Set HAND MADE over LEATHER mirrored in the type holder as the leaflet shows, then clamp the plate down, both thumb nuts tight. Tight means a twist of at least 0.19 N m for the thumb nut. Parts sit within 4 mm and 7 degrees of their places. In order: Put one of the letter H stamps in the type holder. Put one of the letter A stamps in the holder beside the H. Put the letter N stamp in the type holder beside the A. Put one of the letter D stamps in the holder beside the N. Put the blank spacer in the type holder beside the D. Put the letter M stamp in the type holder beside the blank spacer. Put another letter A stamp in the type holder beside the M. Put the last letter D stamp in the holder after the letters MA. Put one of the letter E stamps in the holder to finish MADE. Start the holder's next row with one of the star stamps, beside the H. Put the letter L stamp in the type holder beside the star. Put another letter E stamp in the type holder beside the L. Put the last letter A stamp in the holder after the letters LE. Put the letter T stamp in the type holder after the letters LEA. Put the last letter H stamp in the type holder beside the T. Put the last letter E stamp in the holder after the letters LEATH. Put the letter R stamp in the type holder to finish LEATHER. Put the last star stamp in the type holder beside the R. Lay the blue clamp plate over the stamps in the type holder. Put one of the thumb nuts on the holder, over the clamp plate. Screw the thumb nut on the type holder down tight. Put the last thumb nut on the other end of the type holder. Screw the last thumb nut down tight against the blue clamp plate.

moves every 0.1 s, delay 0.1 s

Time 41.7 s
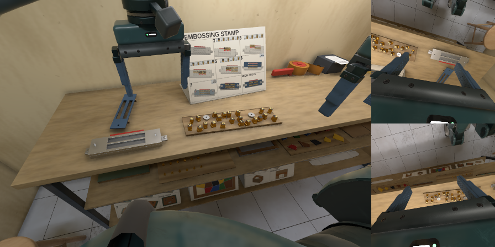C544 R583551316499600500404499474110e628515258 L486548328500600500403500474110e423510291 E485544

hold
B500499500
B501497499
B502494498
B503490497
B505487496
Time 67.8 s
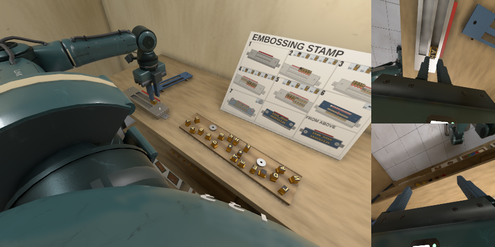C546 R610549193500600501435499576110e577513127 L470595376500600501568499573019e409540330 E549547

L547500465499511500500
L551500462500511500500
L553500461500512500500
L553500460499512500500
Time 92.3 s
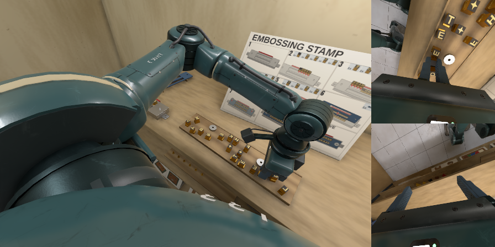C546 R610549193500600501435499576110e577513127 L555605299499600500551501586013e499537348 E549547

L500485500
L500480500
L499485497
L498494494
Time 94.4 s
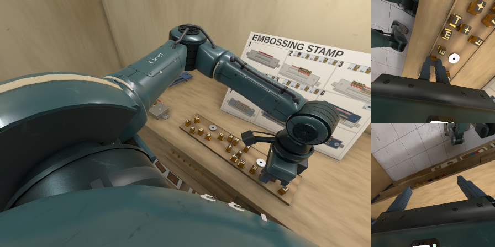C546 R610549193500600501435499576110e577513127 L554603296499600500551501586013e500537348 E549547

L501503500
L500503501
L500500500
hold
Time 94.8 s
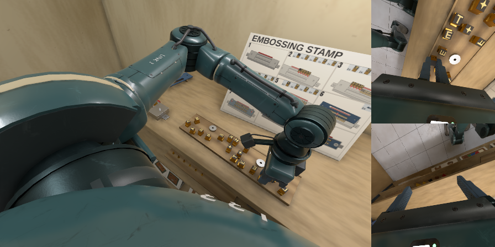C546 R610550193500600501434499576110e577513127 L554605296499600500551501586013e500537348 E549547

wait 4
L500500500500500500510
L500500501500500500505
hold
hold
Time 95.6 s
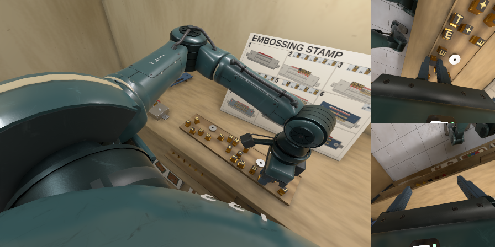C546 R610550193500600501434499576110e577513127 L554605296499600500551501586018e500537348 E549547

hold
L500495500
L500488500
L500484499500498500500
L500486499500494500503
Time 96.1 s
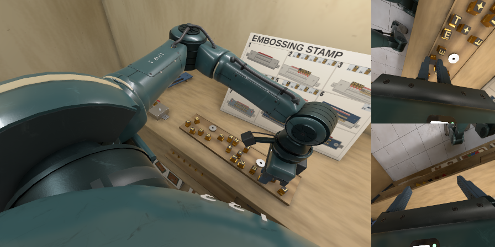C546 R610550193500600501434499576110e577513127 L554603297499600500551500586018e500536348 E549547

L499490500500487500500
L499495500500479500500
L499498499500470500500
L499500498500462500500e501497499
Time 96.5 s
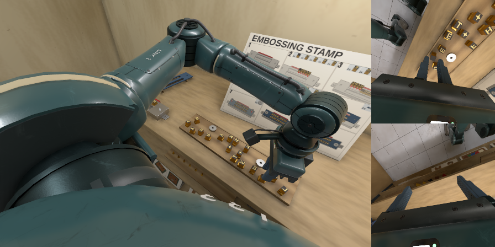C546 R610550193500600501434499576110e577513127 L554598296500600500533500594021e499534348 E549547

L499500498500457500500
L499500498500453500500
L499500498500453500500
L499501498500454500500
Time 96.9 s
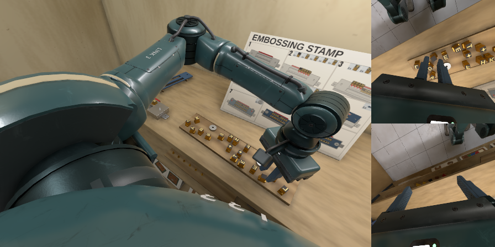C546 R610549193500600501434499576110e577513127 L553598296499600500471500596021e500533348 E549547

L499502499500460500500e500498500
L499503499500468500500
L500503499500477500500
L500503499500485500500
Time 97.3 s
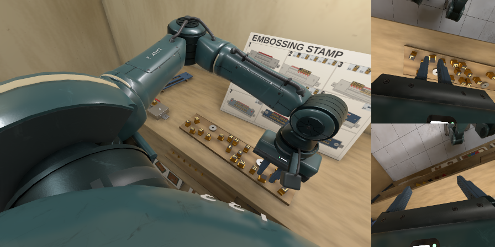C546 R610549193500600501435499576110e577513127 L553599295500600500422500563021e500533348 E549547

L500502500500492500500
L499501500
hold
hold
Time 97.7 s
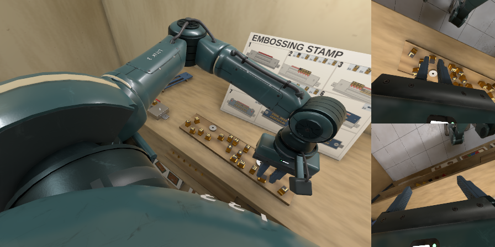C546 R610550193500600501434499576110e577513127 L553600295500600500414500551021e500534348 E549547

L500501500
L500504500
L501508500
L501509499
L500509499
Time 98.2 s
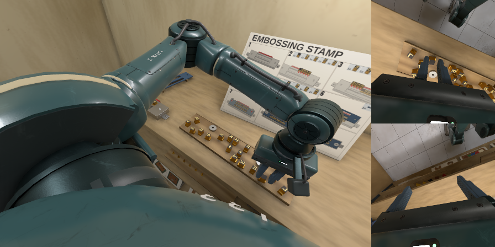C546 R610549193500600501435499576110e577513127 L553601295499600499414500551021e500535348 E549547

L500508500
L500506500
L500503500
hold
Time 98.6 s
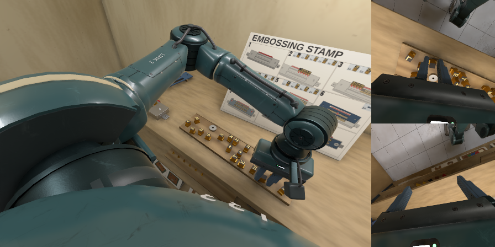C546 R610550193500600501434499576110e577513127 L553605295500600499414500551021e501537347 E549547

hold
L500500501500500500479
hold
L500500500
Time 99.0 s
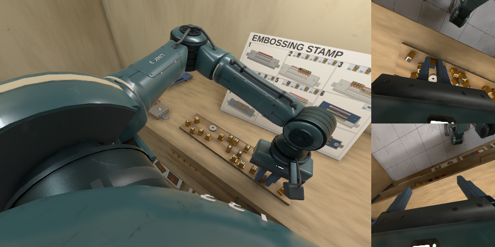C546 R610550193500600501434499576110e577513127 L553605295500600499414500551014e501537347 E549547

hold
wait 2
L500495500
L500489500
L500482500
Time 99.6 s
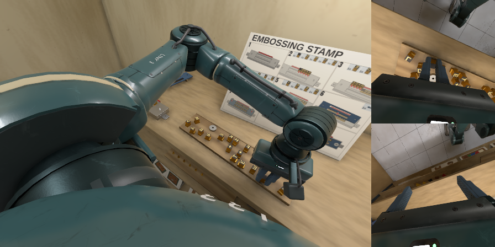C546 R610550193500600501435499576110e577513127 L553604295500600499414500551013e500537347 E549547

L500478500
L497478504500502500500
L491481508500504500500
L482489517500508500500
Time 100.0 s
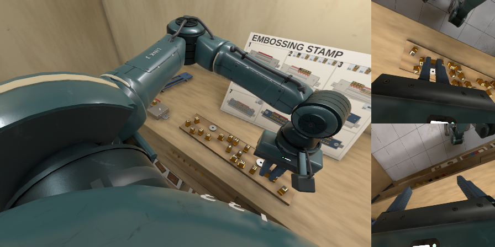C546 R610550193500600501435499576110e577513127 L552596295500600500415500552013e499533348 E549547

L474496525500513500500e465497512
L466499533500518500500e451498514
L459499539500521501500e439500513
L454500544501523501500e431504508
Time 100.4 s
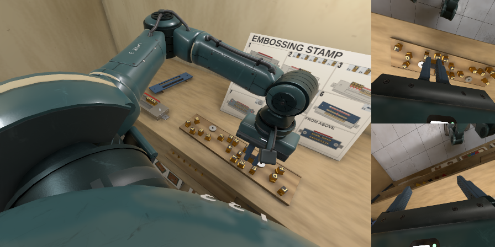C546 R610550193500600501435499576110e577513127 L542593306500600500426501567013e483531353 E549547

L453500545501524501500e427505502
L452500545500524501500e427507494
L453500545500524501500e430507487
L453501545501525500500e435506480
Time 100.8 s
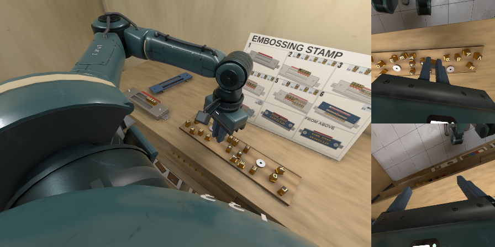C546 R610550193500600501435499576110e577513127 L521593325500600500454500589013e452534354 E549547

L453500546501525500500
L452500546501524501500
L452500546500524501500
L452500546500524501500
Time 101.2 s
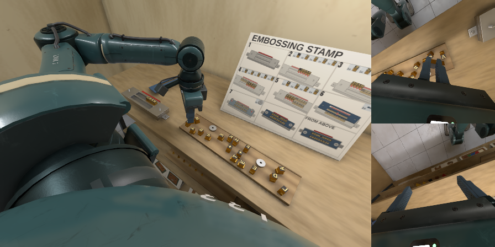C546 R610550193500600501435499576110e577513127 L501593344500600500489500599013e425537344 E549547

L452500546501524501500
L452500545501524501500
L452500545501524501500
L453501545501524501500
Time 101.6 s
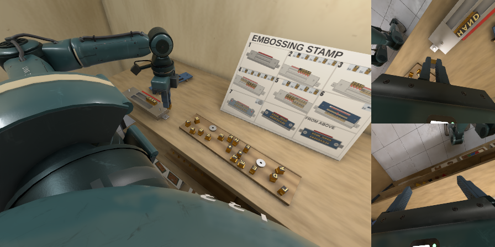C546 R610550193500600501435499576110e577513127 L480593364500600500525500597013e411540333 E549547

L456502543500523500500
L462505537500520500500e497502495
L469508530501516501500e499502499
L480508521501511501500e501503500
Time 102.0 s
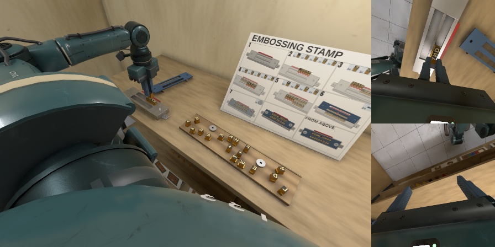C546 R610550193500600501435499576110e577513127 L461594381500600499555500583013e408540328 E549547

L489507513501506501500e501502501
L495503507501503500500e501498502
Le500498500
hold
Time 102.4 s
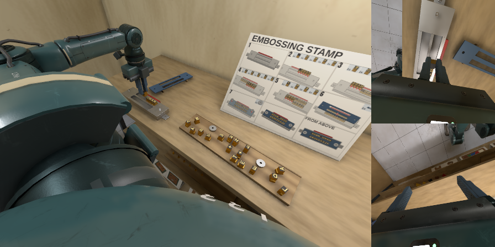C546 R610550193500600501435499576110e577513127 L455597388500600501565500576013e408541329 E549547

hold
hold
L501502499
L501505499
L501506499
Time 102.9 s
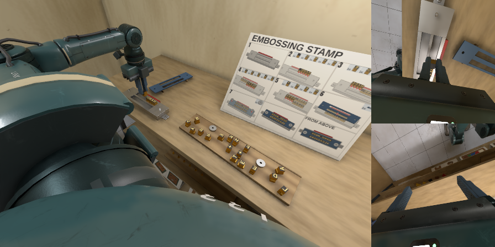C546 R610550193500600501435499576110e577513127 L455597388500600501565500576013e408540329 E549547

L500506500
L500505500
L500505500
L500505500
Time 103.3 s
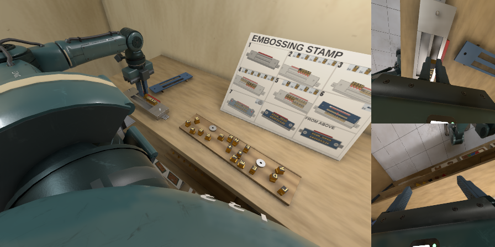C546 R610550193500600501434499576110e577513127 L455600388500600501565500576013e408540329 E549547

L500506500
L500506500
L501505499
L502503499
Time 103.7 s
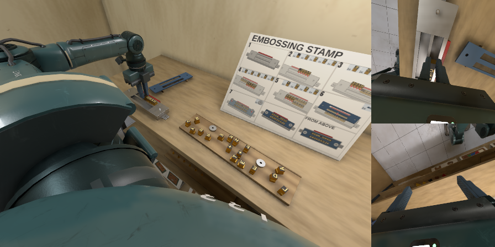C546 R610550193500600501434499576110e577513127 L455602388500600501565500576013e408540329 E549547

L502502499
hold
L501501499
hold
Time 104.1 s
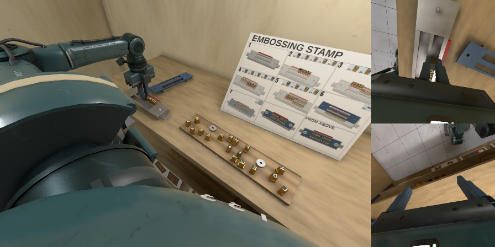C546 R610550193500600501434499576110e577513127 L456603387500600501565499576013e408540329 E549547

hold
L500500500
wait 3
L500500500500500500510
L500500500500500500506
hold
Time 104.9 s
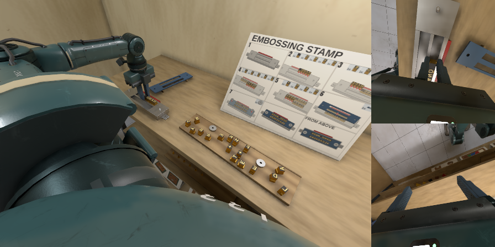C546 R610550193500600501435499576110e577513127 L456603387500600501565500576022e408540329 E549547

L500500500
L500498500
L501492500
L502486499
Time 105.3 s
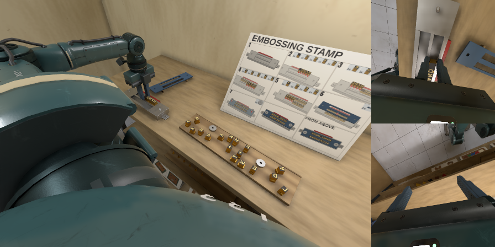C546 R610550193500600501435499576110e577513127 L456603387500600501565500576019e408540329 E549547

L505485496500501500500
L511487493499502500500
L521492487499505500500
L532496481500508500500
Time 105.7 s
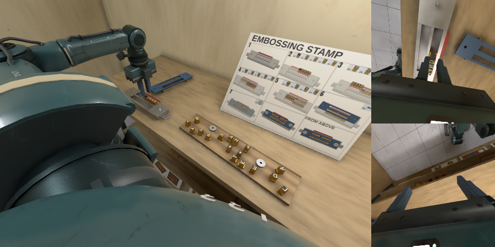C546 R610550193500600501435499576110e577513127 L459597385500600500566500575019e408540329 E549547

L542499475500510500500
L550500470500511500500
L555500468500512500500
L557500467499513500500
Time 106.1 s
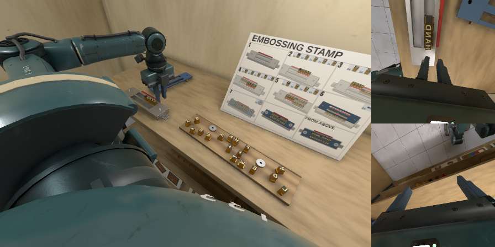C546 R610550193500600501434499576110e577513127 L478596373499600501577500564019e413539334 E549547

L555501467499513500500
L552502468499512499500
Re500500500 L543505473500510499500e532496519
L534508479500508500500
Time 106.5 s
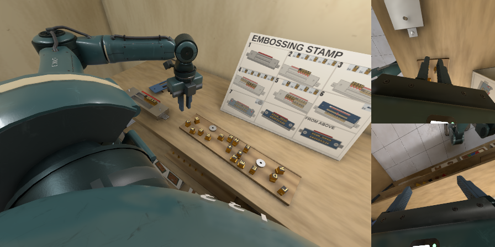C546 R610550193500600501434499576110e577513127 L502597359500600500588500548019e426538344 E549547

L523507487500506500500
L513506492
L505503497499501499500
hold
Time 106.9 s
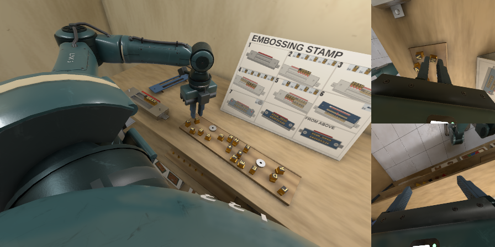C546 R610550193500600501434499576110e577513127 L510600354499600500591501542019e436537349 E549547

hold
L500501500
L500504501
L500507502501500500500
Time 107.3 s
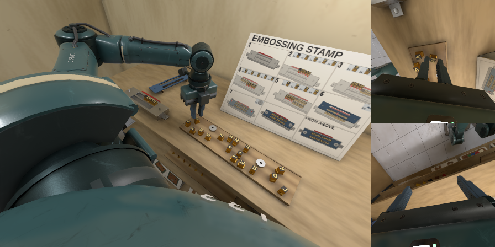C546 R610550193500600501435499576110e577513127 L510600354500600499591500542019e436537349 E549547

L500509501
L500509500
L500508500
L500506500
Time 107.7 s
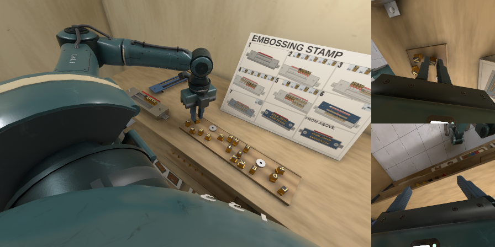C546 R610550193500600501435499576110e577513127 L510604355500600500591500542019e436538349 E549547

L500503500
L500501500
L500500500500500500481
hold
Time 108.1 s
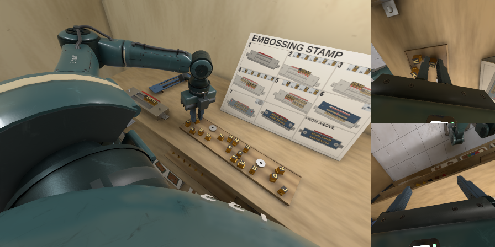C546 R610550193500600501434499576110e577513127 L510605354500600500591500542019e436538349 E549547

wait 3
L500500500
hold
hold
L500495500
L500489500
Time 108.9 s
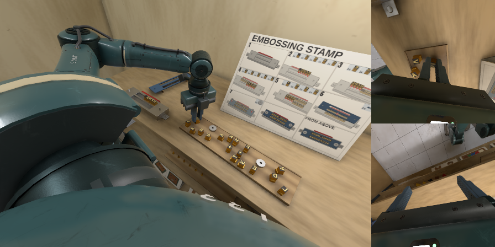C546 R610550193500600501434499576110e577513127 L510605354500600500591500542013e436538349 E549547

L500482500
L499478500
L495478503500499500500
L489481507500497500500
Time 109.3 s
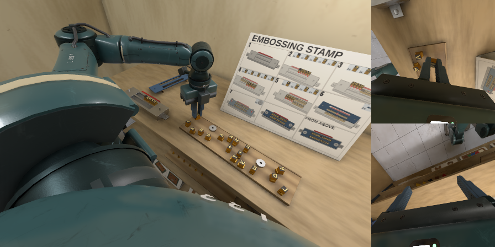C546 R610550193500600501435499576110e577513127 L510598355500600500591500542013e435537349 E549547

L478489514500495500500
L467496520500493500500
L456499527499490500500
L448500531500488500500
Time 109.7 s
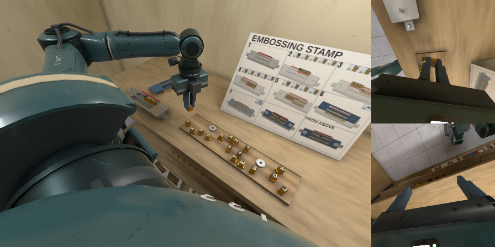C546 R610550193500600501434499576110e577513127 L501593360500600500588500548013e427537345 E549547

L444500533500488500500
L444500534500488501500
L444501534500488501500e480504480
L446503533501488500500e485506483
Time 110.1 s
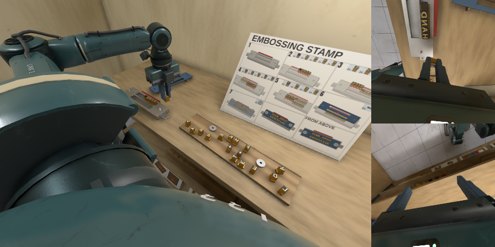C546 R610550193500600501435499576110e577513127 L478593374500600499578500563013e414539335 E549547

L453505528501489500500e490506488
L462508523500492501500
L474508516500495501500
L484507510500496500500
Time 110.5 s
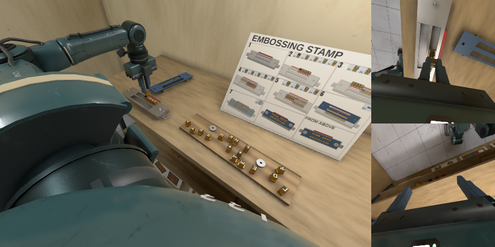C546 R610550193500600501435499576110e578513127 L457595387500600500567500574013e409541329 E549547

L494504504501498500500
L498501501
hold
hold
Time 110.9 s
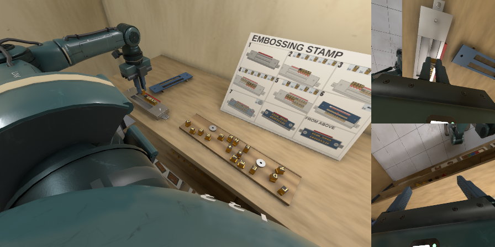C546 R610550193500600501434499576110e577513127 L453597389500600500564500577013e408540329 E549547

L501500500
L501502500
L501505500
L500506500
L500506500
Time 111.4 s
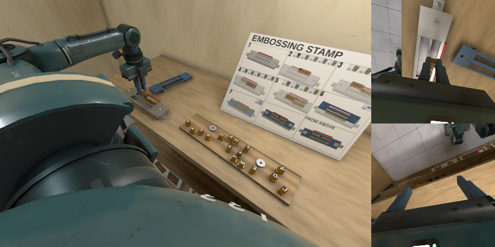C546 R610550193500600501434499576110e577513127 L453598390500600500564500577013e408540329 E549547

L500505500
L500505500
L500506500
L500506500
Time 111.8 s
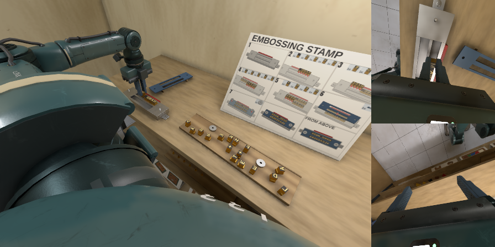C546 R610550193500600501434499576110e577513127 L453600390500600500564500577013e408540329 E549547

L500505499
L501504499
L502503499
L502502499
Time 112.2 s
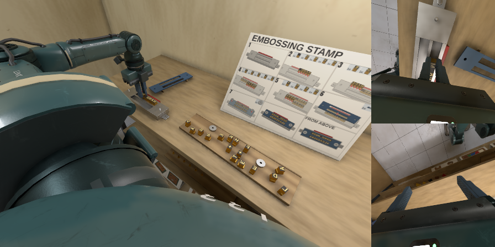C546 R610550193500600501434499576110e577513127 L453603389500600500564500577013e408540329 E549547

L501502499
hold
hold
L500501499499500500510
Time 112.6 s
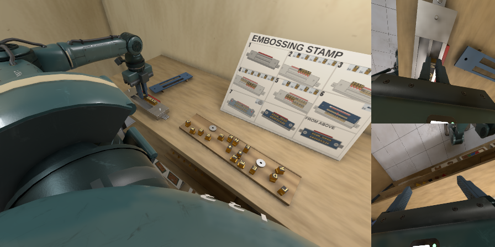C546 R610550193500600501435499576110e577513127 L454603389500600500564500577013e408540329 E549547

L501501499499500500506
hold
hold
L499497501
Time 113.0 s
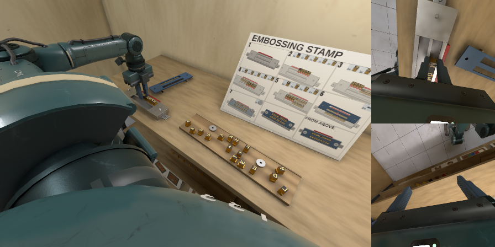C546 R610550193500600501434499576110e577513127 L454604389500600500564500577019e408540329 E549547

L499490501
L501485499500499500500
L505484495501496500500
L510487490501491500503
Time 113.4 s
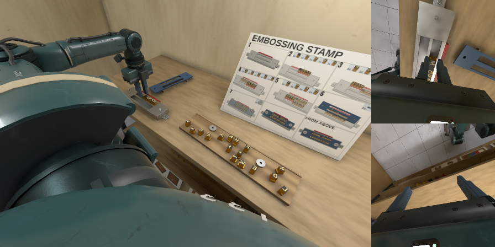C546 R610550193500600501435499576110e577513127 L454600389500600499564500577019e408540329 E549547

L518492483500483500500
L526497476499476500500
L534500468499469500500
L539500462500464500500
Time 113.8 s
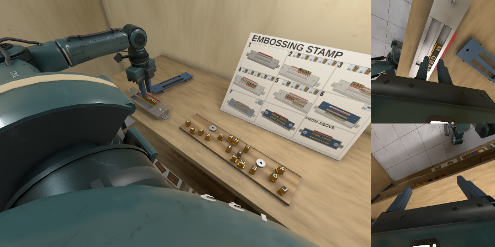C546 R610550193500600501435499576110e577513127 L461596382500600500544500590022e408540329 E549547

L541500460500461500500
L542500460500460499500
L542500460500461499500
L542500460499461500500
